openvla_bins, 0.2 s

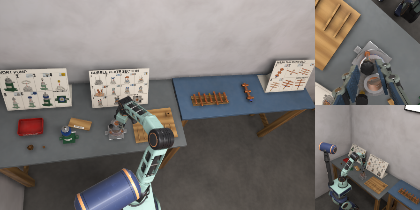R -226 124 1522, -19 47 86, -42 75 -50, 34. Base. Camera 1598, 18 -47 -86

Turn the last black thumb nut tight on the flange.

128 128 129 129 124 118 64 128 128 128
